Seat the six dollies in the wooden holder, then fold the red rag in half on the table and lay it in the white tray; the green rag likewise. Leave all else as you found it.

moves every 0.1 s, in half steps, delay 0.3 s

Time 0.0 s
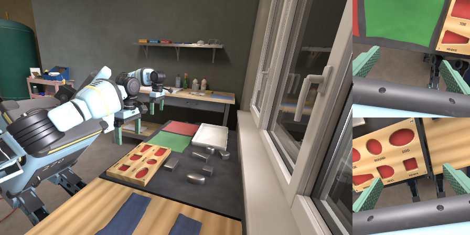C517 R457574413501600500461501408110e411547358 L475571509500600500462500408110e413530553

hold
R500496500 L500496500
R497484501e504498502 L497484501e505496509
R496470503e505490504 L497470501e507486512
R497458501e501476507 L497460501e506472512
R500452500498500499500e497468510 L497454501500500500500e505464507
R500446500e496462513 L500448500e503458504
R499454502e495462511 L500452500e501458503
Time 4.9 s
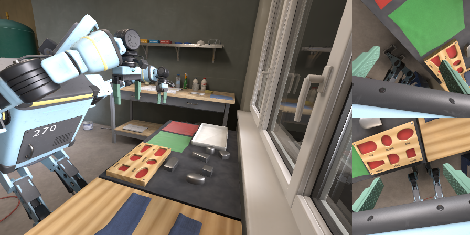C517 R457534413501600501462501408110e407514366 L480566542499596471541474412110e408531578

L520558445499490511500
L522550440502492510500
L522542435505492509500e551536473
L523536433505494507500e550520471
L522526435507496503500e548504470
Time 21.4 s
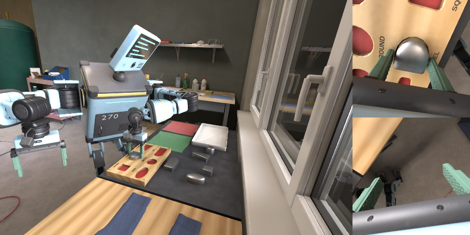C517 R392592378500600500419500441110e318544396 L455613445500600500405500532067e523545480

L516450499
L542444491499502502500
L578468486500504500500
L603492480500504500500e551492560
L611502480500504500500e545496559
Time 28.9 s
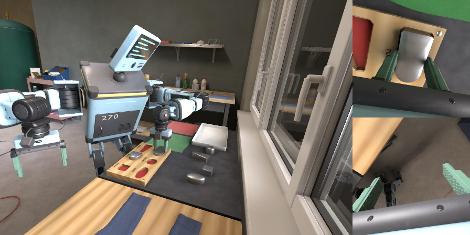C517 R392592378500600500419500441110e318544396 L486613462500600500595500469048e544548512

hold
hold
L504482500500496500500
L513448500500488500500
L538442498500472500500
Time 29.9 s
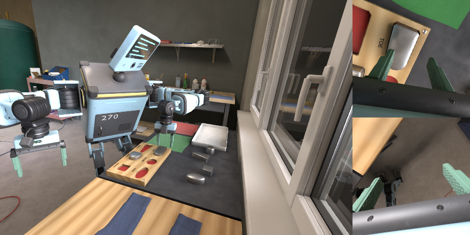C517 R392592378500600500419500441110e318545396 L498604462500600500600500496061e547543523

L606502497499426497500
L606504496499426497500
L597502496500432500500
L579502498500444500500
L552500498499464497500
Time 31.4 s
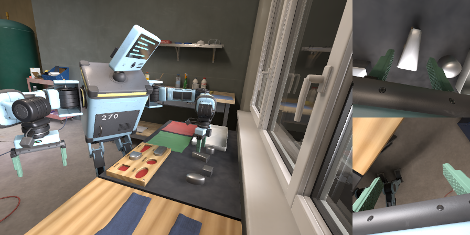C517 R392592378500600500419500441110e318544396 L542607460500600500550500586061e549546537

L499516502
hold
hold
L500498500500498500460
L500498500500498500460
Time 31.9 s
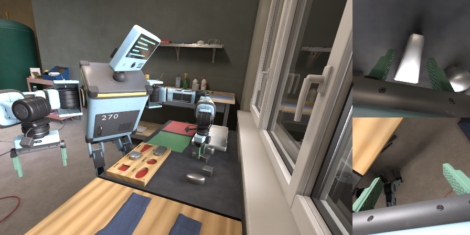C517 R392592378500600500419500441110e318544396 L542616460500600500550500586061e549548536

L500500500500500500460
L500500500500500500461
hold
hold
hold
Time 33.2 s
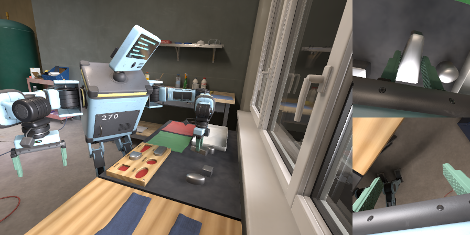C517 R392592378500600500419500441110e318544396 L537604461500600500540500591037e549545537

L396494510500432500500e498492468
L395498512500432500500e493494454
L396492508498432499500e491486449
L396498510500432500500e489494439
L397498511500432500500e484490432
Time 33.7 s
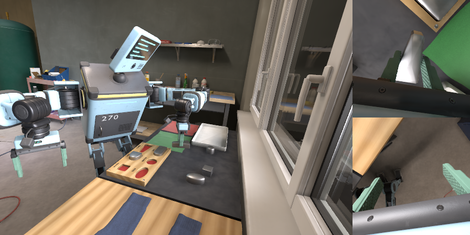C517 R392592378500600500419500441110e318545396 L511601464500600500482500598037e548542532

L396496510498432499500e477490423
L396494510498430499500e471486417
L397496511500432500500e461488410
L404498507500436500500e457488413
L428520507500452500500e466506433
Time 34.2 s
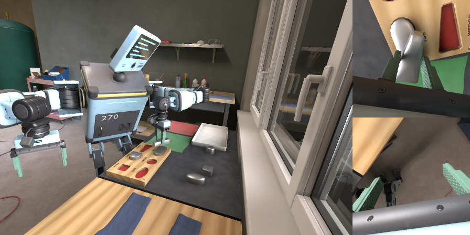C517 R392592378500600500419500441110e318545396 L482601466501600500427500568037e544539515

L458534504497470501500e477520460
L483526503500486500500e490520480
L496506500e495504491
Le499498497
hold
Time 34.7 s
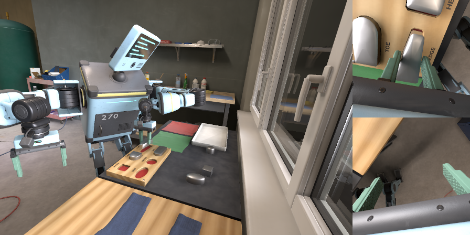C517 R392592378500600500419500441110e318544396 L463606468500600500405500531037e535540495

hold
L499498502
L498500504
L498506504
L499510502
L500510500
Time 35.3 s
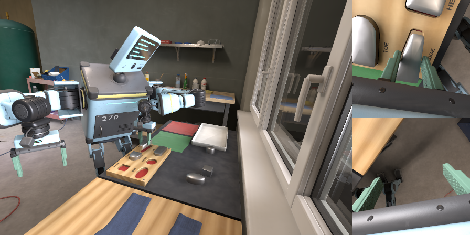C517 R392592378500600500419500441110e318545396 L463607468500600500405500530037e535541494

L500508500
L500508500
L499508502
L500510500
L500510500
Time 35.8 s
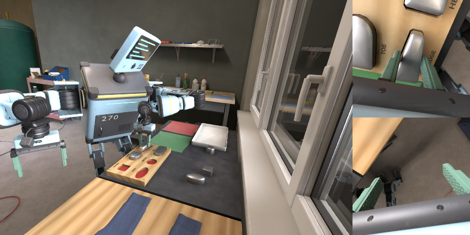C517 R392592378500600500419500441110e318545396 L463610468500600500405500530037e535544494

L500506500
hold
hold
L499504502500500500513
hold
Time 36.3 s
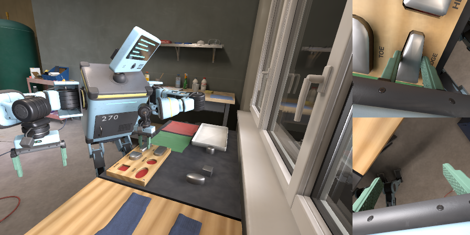C517 R392592378500600500419500441110e318545396 L463613468500600500405500530037e535546494

hold
hold
L506482501500502500500
L517448502
L542442505500508500500
L578466509500514500500
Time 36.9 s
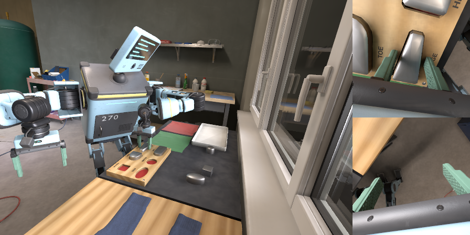C517 R392592378500600500419500441110e318545396 L463613469500600500405500530050e535546494

L605492513502520501520
L614500512502520501500e543500618
L612502512500520500500
L610500511500522500500
L611502513501522498500
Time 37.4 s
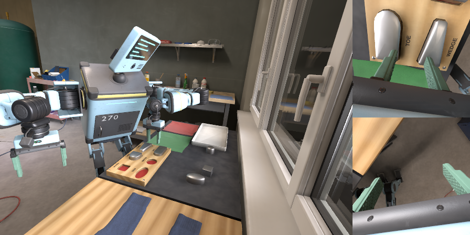C517 R392592378500600500419500441110e318545396 L478604470500600500408500540051e543541511

L611502513501520498500
L611502513500520500500
L612502512500522500500e498502565
L612502512501522498500e496500554
L612502512501522498500e495504542
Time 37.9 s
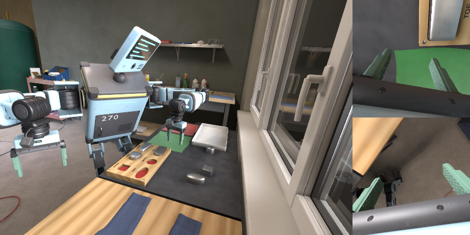C517 R392592378500600500419500441110e318545396 L509604474500600500418500557070e549543540

L612502512500522500500e495502533
L612502512500520500500
L605502513501520498500
L593502509499518497500
L564500504498512499500
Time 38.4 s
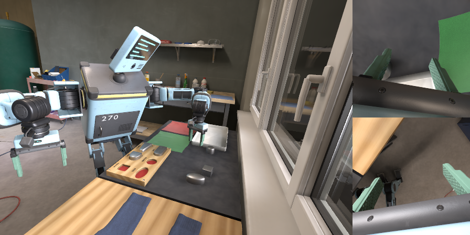C517 R392592378500600500419500441110e318545396 L543605478499600500432499573070e547544555

L530500503
L506500501501502498500
hold
hold
hold
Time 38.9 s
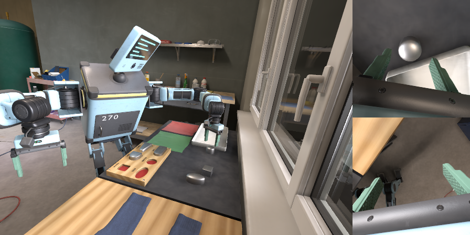C517 R392592378500600500419500441110e318545396 L560605480499600500440500580070e547545556

L501522498
L502544496
L501550498
L501542498
L500524500
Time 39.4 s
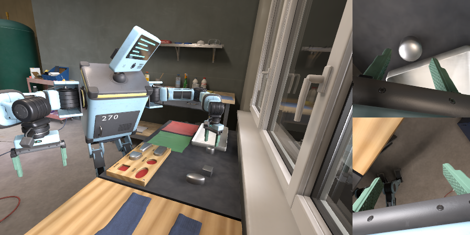C517 R392592378500600500419500441110e318545396 L560609480500600500440500580070e547547555

hold
hold
L500500500500500500460
L501500498500500500460
L501500498500500500460
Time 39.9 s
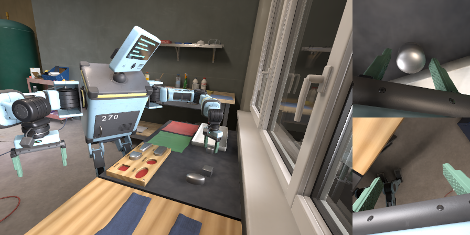C517 R392592378500600500419500441110e318545396 L560616479500600500440500580070e548548554

L500500500500500500460
L500500500500500500490
L500500500500500500490
L500500500500500500490
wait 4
L498464499
L493430497e499476506
L468420483e501470494
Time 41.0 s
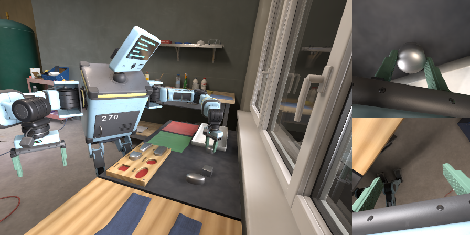C517 R392592378500600500419500441110e318545396 L560616479500600500440500580049e548548554

L441432470e502474481
L422458458
L412484453
L405498452
L405498452e503490444
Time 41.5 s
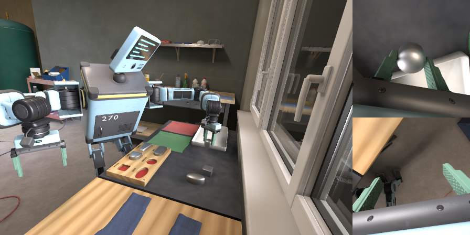C517 R392592378500600500419500441110e318545396 L554602476500600500440500580049e548544553

L405496452e499490433
L408496451e496490429
L407498453500500500500e491488422
L405496452e486488418
L405496452e483494419
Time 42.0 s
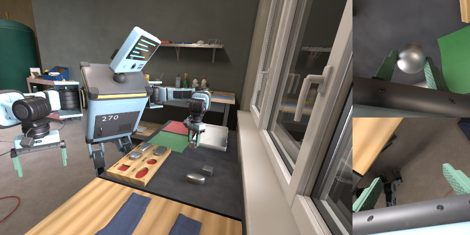C517 R392592378500600500419500441110e318546396 L529600463500600500440500580049e549541537

L408498451e475494413
L408496451498500499500e469492412
L406496451e463494411
L406496451e457496413
L411502455e453500418
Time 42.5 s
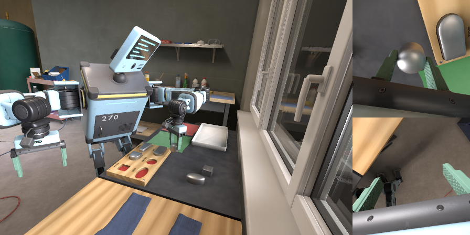C517 R392592378500600500419500441110e318545396 L503600450500600501440499580049e544539515

L432522465e460506436
L458536477
L480526490
hold
L500498500
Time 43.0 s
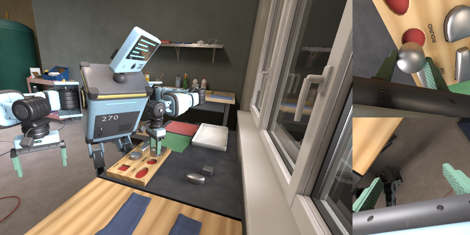C517 R392592378500600500419500441110e318545396 L480602438500600500440500580049e533539492

hold
hold
hold
L502502501
L502510501
L500514500
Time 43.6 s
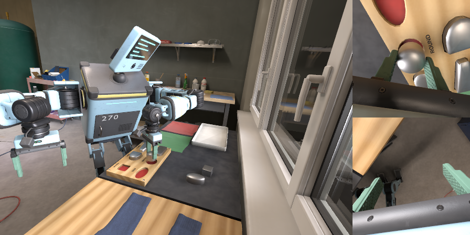C517 R392592378500600500419500441110e318545396 L477606436500600500440500580049e532541490

L500512500
L500510500
L499512502
L499514502
L500512500
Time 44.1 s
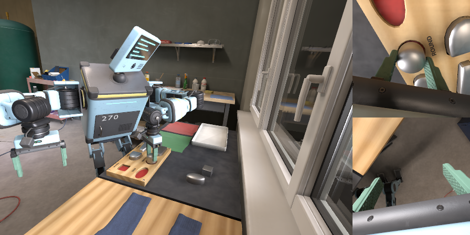C517 R392592378500600500419500441110e318545396 L477610436500600500440500580049e532543490

hold
L500500500
hold
hold
L500504500500500500513
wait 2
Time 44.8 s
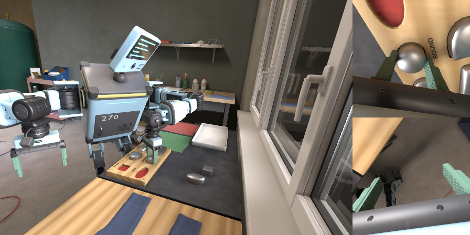C517 R392592378500600500419500441110e318545396 L477613436500600500440500580049e532545490

hold
L504482497498502499500
L512448493500506500500
L535442482500516500500
L567468466500530500500e510484516
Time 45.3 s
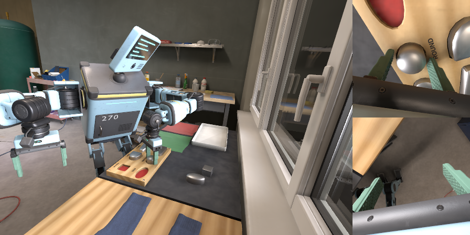C517 R392592378500600500419500441110e318545396 L477613436500600500440500580062e532545490

L590492455503540499503e509496513
L599502450503542499500e508508511
L598504449500544500500e505510507
L598502449500544500500e499510497
L599502450500544500500e494506490
